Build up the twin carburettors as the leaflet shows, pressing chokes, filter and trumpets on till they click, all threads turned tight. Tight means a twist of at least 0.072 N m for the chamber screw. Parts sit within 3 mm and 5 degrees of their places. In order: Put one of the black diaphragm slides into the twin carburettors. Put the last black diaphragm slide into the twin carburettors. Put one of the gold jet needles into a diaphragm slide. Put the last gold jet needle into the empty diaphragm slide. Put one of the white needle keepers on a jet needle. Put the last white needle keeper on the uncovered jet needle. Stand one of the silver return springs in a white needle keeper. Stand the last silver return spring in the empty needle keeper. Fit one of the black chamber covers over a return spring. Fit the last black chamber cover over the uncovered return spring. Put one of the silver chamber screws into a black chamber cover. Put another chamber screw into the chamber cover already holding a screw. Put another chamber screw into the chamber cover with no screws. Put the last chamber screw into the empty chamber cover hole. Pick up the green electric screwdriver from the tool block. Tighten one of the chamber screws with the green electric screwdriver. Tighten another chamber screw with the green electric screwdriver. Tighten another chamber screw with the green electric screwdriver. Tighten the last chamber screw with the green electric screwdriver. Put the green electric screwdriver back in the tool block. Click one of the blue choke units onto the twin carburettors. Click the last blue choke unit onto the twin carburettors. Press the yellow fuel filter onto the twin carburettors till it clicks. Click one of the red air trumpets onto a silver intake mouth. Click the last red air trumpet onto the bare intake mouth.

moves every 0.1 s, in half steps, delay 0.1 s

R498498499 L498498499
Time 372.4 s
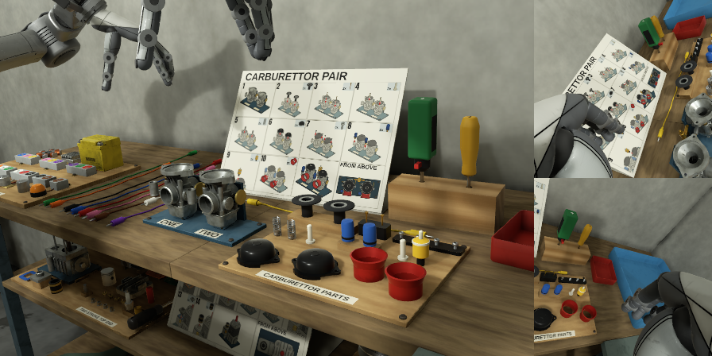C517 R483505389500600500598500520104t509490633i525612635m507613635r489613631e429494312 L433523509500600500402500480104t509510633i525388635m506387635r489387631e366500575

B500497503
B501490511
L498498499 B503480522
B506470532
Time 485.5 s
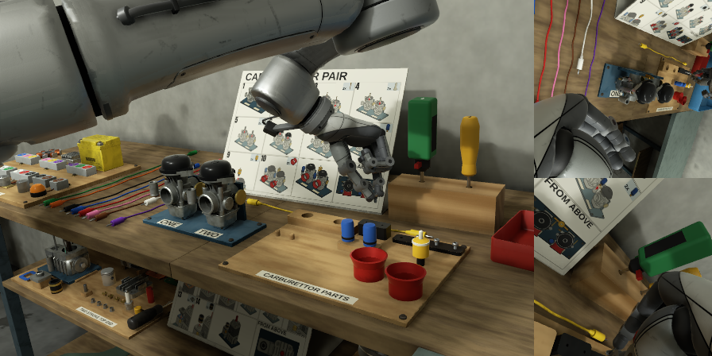C517 R535568455529590468584492554000t517539635i518560636m507547574r489544566e524492381 L397527521528482406453412503022t515469634i525431636m506430635r489430631e323526497

R407462541500488500500e467492551
R407462539500490502500
R407462541500490502500
R408460543500488500500
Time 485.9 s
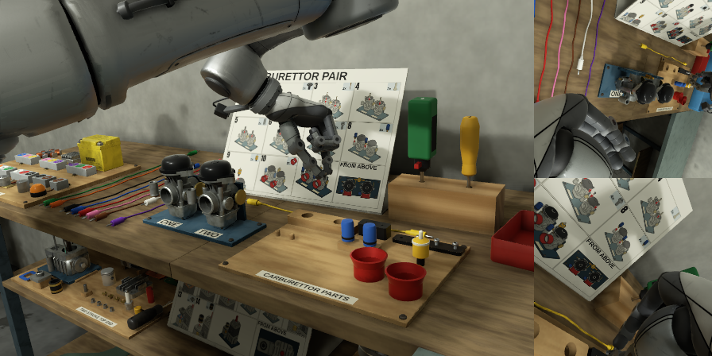C517 R515560465531590471579492560000t517539635i518560636m507547574r489544566e517488391 L397527521528482406453412503022t515469634i525431636m506430635r489430631e323526497

R407464541500488500500
R405468542500490500500
R404476544500490500500
R402482545500488500500
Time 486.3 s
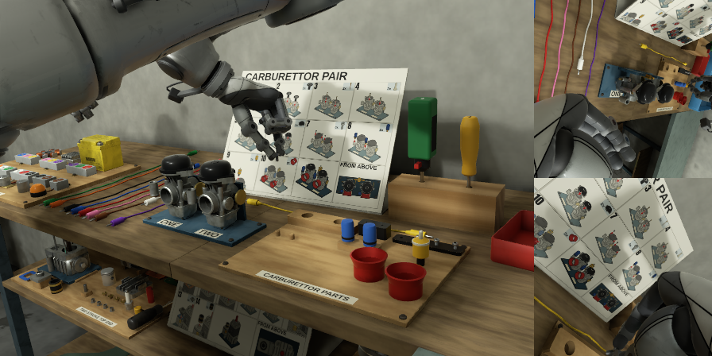C517 R495553475534590473574492567000t517539635i518560636m507547574r489544566e505485403 L397527521528482406453412503022t515469634i525431636m506430635r489430631e323526497

R401490543500488502500
R401496543500488502500
R402498545502488500500e427516553
R402498545502490500500e424518550
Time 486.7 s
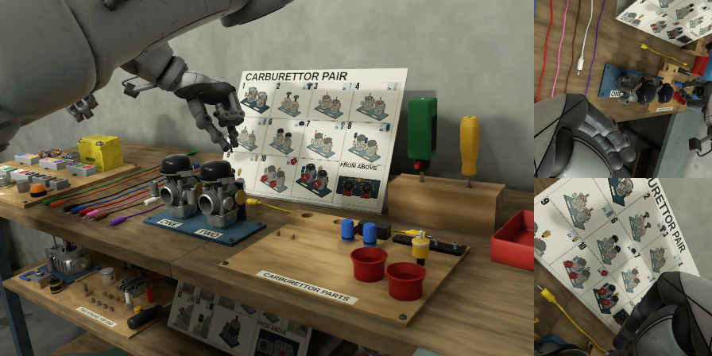C517 R474552486536590476568493573000t517539635i518560636m507547574r489544566e490486415 L397527521528482406453412503022t515469634i525431636m506430635r489430631e323526497

R401500543500490500500e417516547
R403500542500488500500e415514541
R407502541502488501500
R416508537502490501500
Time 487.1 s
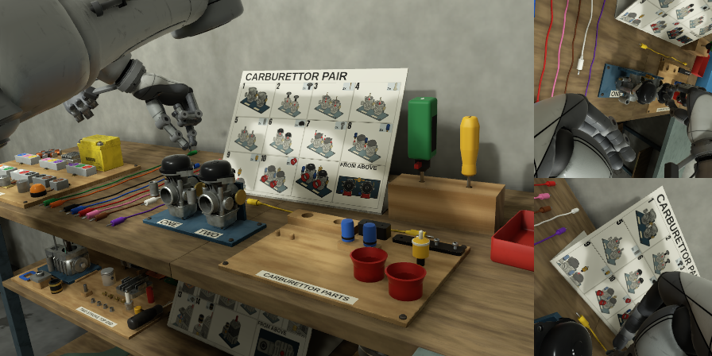C517 R453552496538590478562493578000t517539635i518560636m507547574r489544566e472488424 L397527521528482406453412503022t515469634i525431636m506430635r489430631e323526497

R444522524502492501500
R474532511
R494524501
hold
